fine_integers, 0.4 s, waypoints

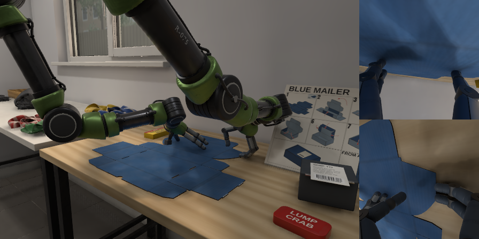R 690 -123 16, 0 37 -93, 0 -93 -37, 50, tips 0 -32 129, 12 36 132, -12 36 132. L 664 67 19, 72 -8 -69, 6 100 -5, 126, tips 0 76 145, 12 -74 146, -12 -74 147. Base. Camera -135 -561 330, 74 64 -21, 65 -76 1
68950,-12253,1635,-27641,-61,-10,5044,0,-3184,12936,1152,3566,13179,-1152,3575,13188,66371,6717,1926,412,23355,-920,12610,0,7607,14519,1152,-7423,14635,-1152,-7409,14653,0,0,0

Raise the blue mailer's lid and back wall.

69007,-11469,3126,-27597,-78,13,3474,0,-3205,12942,1151,2502,12930,-1152,2517,12986,66228,6718,545,308,23535,-989,11836,0,7061,14719,1151,-7313,14691,-1152,-7410,14652,-1,-2,-6
